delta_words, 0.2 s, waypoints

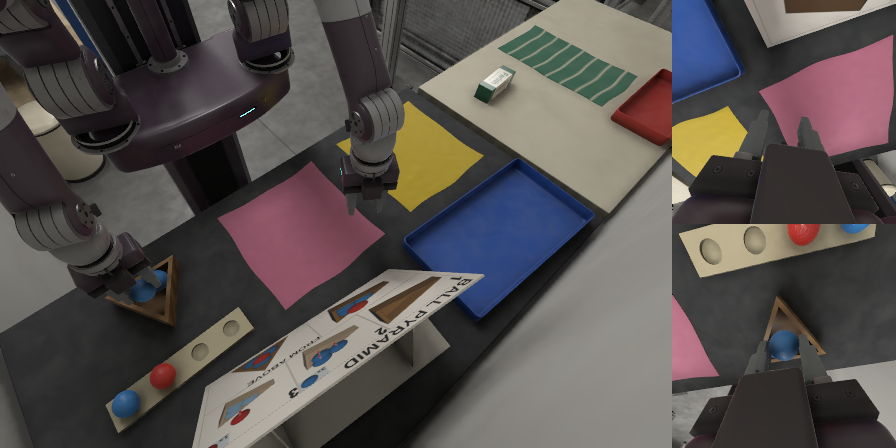R -355 602 235, 0 100 -1, -77 0 -64, 41. L 59 567 394, 0 100 -1, -99 0 -12, 44. Base. Camera 698, 0 85 53, 100 0 0

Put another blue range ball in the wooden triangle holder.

R left 1 down 10 tipaway 0 close 11 L tipaway 0 B500500500
